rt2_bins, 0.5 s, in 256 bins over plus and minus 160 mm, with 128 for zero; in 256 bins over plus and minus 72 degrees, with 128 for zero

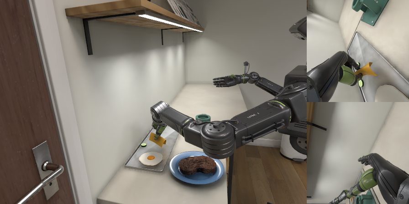R 510 -258 253, 21 97 15, 94 -15 -29, 96, tips 15 -12 123, 21 106 124, 4 106 125, -13 107 122, -28 104 102. L 571 342 60, 39 13 -91, -32 95 0, 0, tips 14 -35 123, 17 -53 124, 6 -45 63, -10 -43 56, -22 -41 51. Base. Camera -31 987 518, 66 -69 -30, -74 -67 -7

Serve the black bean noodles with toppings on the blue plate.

0 128 128 128 128 128 128 0 128 128 128 128 128 128 128 128 128 128 128 128 128 128 128 68 140 145 128 131 93 254 128 127 128 129 130 128 128 129 130 128 129 130 128 128 129 128 128 128
